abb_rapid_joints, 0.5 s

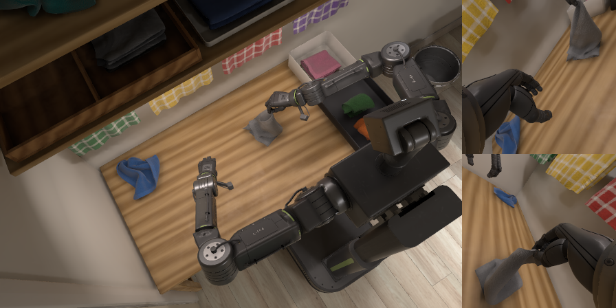R joints 77 28 -96 108 34 -43 56, 501 67 1005, 18 20 -96, 65 71 27, 0, tips 13 40 101, 19 47 106, 3 46 104, -11 41 103, -24 44 92. L joints 15 101 -45 118 91 -16 -7, 420 385 988, 9 -5 -99, -90 42 -10, 42, tips 12 -12 104, 18 -67 105, 3 -67 105, -10 -67 102, -23 -69 92. Torso joints 803. Base. Camera -59 452 2288, 36 -11 -93, -52 -85 -10
T_ROB_R: MoveAbsJ [77.0,27.9,-96.0,108.5,33.8,-42.9,55.6], vmax, fine, tool0;
T_ROB_R: g_MoveTo 0.0;
T_ROB_R: Set_thumb [13.4,40.0,101.4];
T_ROB_R: Set_index [18.9,47.2,105.5];
T_ROB_R: Set_middle [3.3,45.9,104.2];
T_ROB_R: Set_ring [-10.7,41.0,102.5];
T_ROB_R: Set_little [-23.6,43.5,92.2];
T_ROB_L: MoveAbsJ [15.3,101.2,-45.0,117.8,91.5,-16.1,-6.8], vmax, fine, tool0;
T_ROB_L: g_MoveTo 42.3;
T_ROB_L: Set_thumb [12.3,-12.0,104.4];
T_ROB_L: Set_index [17.8,-66.8,105.5];
T_ROB_L: Set_middle [3.4,-67.1,105.1];
T_ROB_L: Set_ring [-10.4,-67.2,102.3];
T_ROB_L: Set_little [-23.0,-69.0,91.6];
Set_torso [802.6];
Set_base [0.0,0.0,0.0];

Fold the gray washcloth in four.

T_ROB_R: MoveAbsJ [67.7,31.4,-95.7,116.9,20.6,-55.0,66.0], vmax, fine, tool0;
T_ROB_R: Set_thumb [17.1,62.6,87.4];
T_ROB_R: Set_index [16.2,29.5,97.3];
T_ROB_R: Set_middle [3.9,38.7,100.6];
T_ROB_L: MoveAbsJ [15.3,101.2,-45.0,117.7,91.5,-16.1,-6.8], vmax, fine, tool0;
T_ROB_L: Set_thumb [12.4,-11.7,104.5];
T_ROB_L: Set_index [17.8,-66.9,105.7];
T_ROB_L: Set_middle [3.3,-67.2,105.1];
T_ROB_L: Set_ring [-10.5,-67.7,102.3];
T_ROB_L: Set_little [-23.1,-69.0,91.4];
